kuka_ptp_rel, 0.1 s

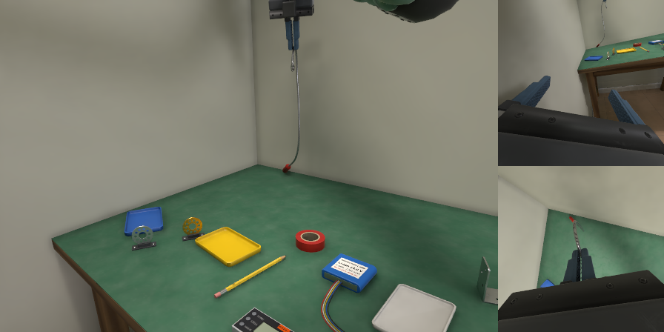R joints 62 64 -41 77 64 -96 31, 843 -744 1224, 24 -13 -96, -48 -88 0, 5. L joints -28 57 -29 132 50 12 131, 408 172 909, 69 -72 -7, -68 -60 -43, 110. Torso joints 825. Camera -65 -431 1171, 94 -18 -29, -20 -98 -5

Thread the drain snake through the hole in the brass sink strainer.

R: PTP_REL {A1 -1.10, A2 -0.07, A3 0.03, A4 1.00, A5 0.86, A6 -0.45, A7 0.94}
R: GRIP(0.2)
